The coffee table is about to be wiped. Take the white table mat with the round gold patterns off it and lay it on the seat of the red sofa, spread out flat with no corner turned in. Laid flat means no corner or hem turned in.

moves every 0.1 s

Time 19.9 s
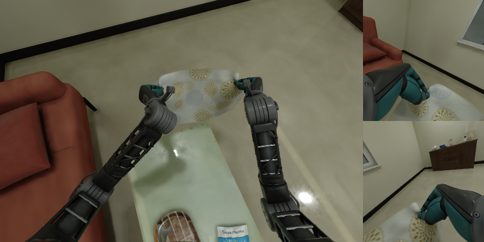C569 R556629348459567562585503553000t519541624i516555624m506545562r489543556e580643229 L476629342531567567591498460000t519460623i517446624m506455562r490456556e425640244

R501498504t500523489i504478490m500501499r500501499 L501498503
Rt499517493i503484494
hold
Rm500500501
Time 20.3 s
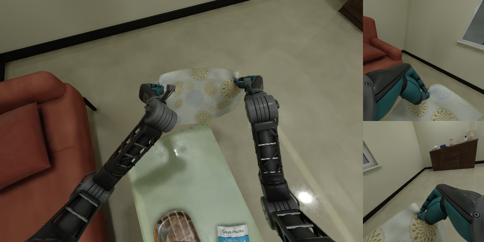C569 R556629348459567562585503553000t519540624i518555625m506546561r489544555e580643231 L476629342531567567591498460000t519460623i517446624m506455562r490456556e425639245

Rr500499501
hold
hold
hold
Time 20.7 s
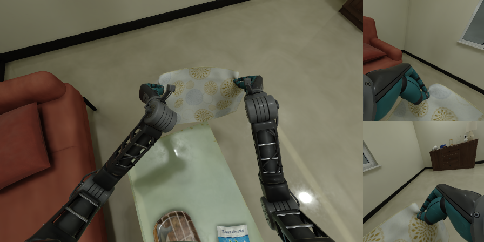C569 R556629348459567562585503553000t519540624i518554625m506546562r489543556e580643230 L476629342532567567591498459000t519460623i517446624m506455562r490456556e425639245

hold
hold
B500499503
B500499507
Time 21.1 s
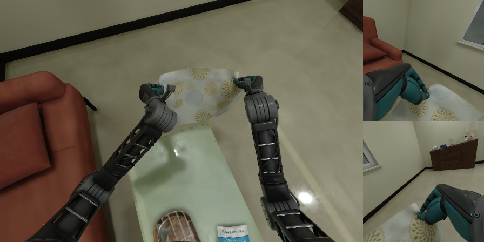C569 R556629348459567562585503553000t519540624i518554625m506546562r489543556e580643230 L476629342531567567591498459000t519460623i517446624m506455562r490456556e425639245

B500498514
B501498520
B501497526
B501496532
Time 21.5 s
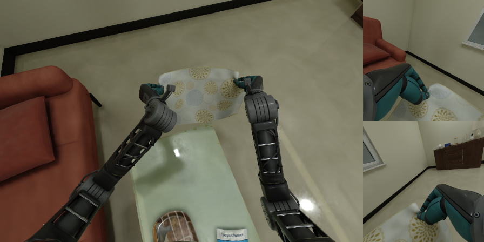C569 R556629348459567562585503553000t519540624i518554625m506546562r489543556e580643229 L476629342532567567591498459000t519460623i517446624m506455562r490456556e425639246

B501495538
B502494544
B502493549
B502492555
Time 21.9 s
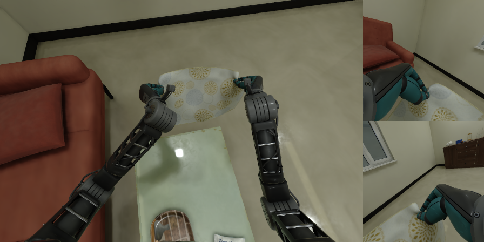C569 R556629348459567562585503553000t519540624i518554625m506546562r489543556e580643229 L476629342532567567591498459000t519460623i517446624m506455562r490456556e425639246

B502491560
B501490564
B501489568
B501488572
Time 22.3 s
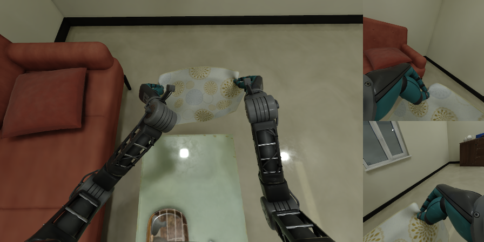C569 R556629348459567562585503553000t519540624i518554625m506546562r489543556e580643228 L476629342532567567591497459000t518460623i517446624m506455562r490456556e425639247

B500487577
B499486580
B499484583
B498483586
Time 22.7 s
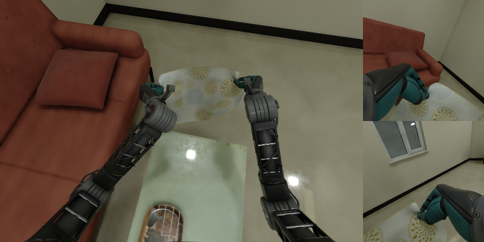C569 R556629348459567562585503553000t519540624i518554625m506546562r489543556e580643228 L476629342532567567591497459000t518460623i517446624m506455562r490456556e425639247

B496483588
B495484590
B494483591
B493483593
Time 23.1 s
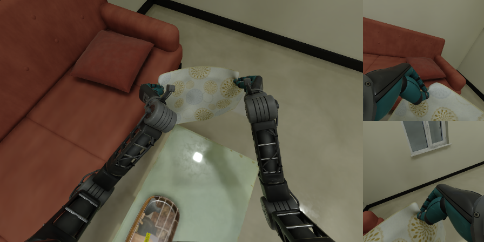C569 R556629348459567562585503553000t519540624i518554625m506546562r489543556e580643230 L476629342532567567591497459000t518460623i517445624m506455562r490456556e425639245

Lt500481493i502517493 B492483593
Lt500482493i502516493 B491484593
Lt501480491i504519491 B489485593
L499500500t502476489i505523489 B489486593
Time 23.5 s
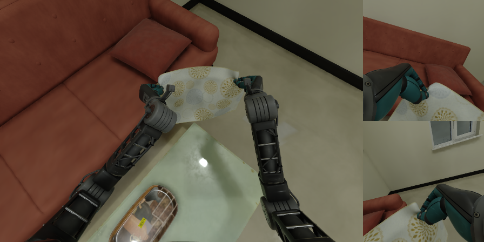C569 R556629348459567562585503553000t519540624i518554625m506546562r489543556e580643230 L476629342532567567591497459000t517459623i516445624m506455562r490456556e425639245

B488486592
B488487590
Lt503472486i506527486 B487489588
Lt503468483i506530483 B488491586
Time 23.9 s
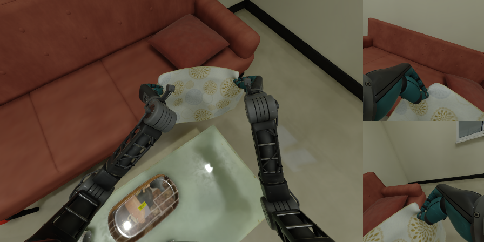C569 R556629348459567562585503553000t519540624i518554625m506546562r489543556e580643229 L476629342532567567591497459000t516459623i516445625m506455562r490456556e426639248

Lt504465480i507533480 B488492583
Lt505463478i508535478 B488493580
B488494576
B489495573
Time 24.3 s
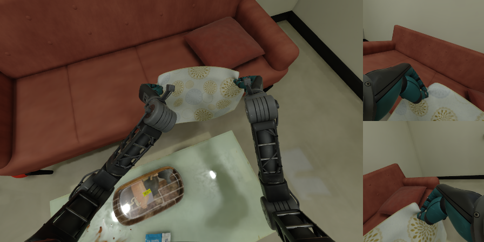C569 R556629348459567562585503553000t519540624i518554625m506546562r489543556e581643229 L476629342532567567591497459000t516458623i516446624m506455562r490456556e426639247

Lt505464478 B490496569
B491497564
Lt504467481i507530481 B492498559
Lt504467482i507530482 B493498554
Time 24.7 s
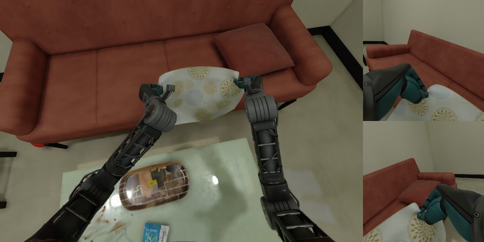C569 R556629348459567562585503553000t519540624i518554625m506546562r489543556e581643229 L476629342532567567591497459000t516458623i517447624m506455562r490456556e426639247

Lt504467481 B494499550
Lt503470484i506527484 B495499544
Lt504467481i507531481 B495500538
Lt505464478i508534478 B496500532
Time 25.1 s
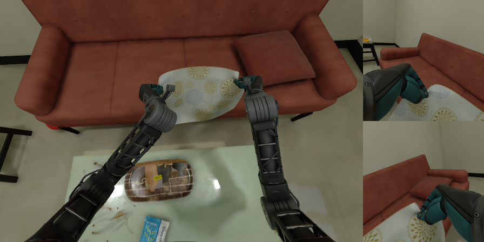C569 R556629348459567562585503553000t519540624i518554625m506546562r489543556e581643230 L476629342532567567591497459000t516458623i517447624m506455562r490456556e425639246

B497500526
B498499520
Lt504466480i507532480 B499500514
Lt504465480 B499500508
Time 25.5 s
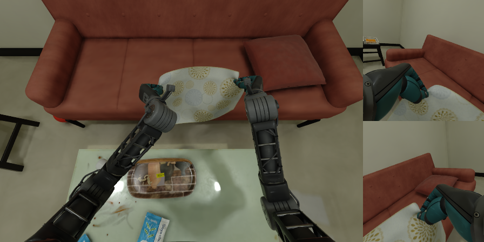C569 R556629348459567562585503553000t519540624i518554625m506546562r489543556e580643230 L476629342532567567591497459000t517458623i517447624m506455562r490456556e425639245

Lt504466481i507531481
Lt502472486i505526486
Lt501479491i504519491m500500499r500500499
Lt501484493i503515493
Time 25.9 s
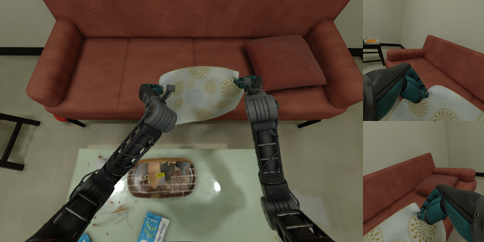C569 R556629348459567562585503553000t519540624i518554625m506546562r489543556e580643230 L476629342532567567591498459000t517458624i516446625m506455562r490456555e425639245

hold
Li503516493
Lt500483493m500500501r500500501
hold
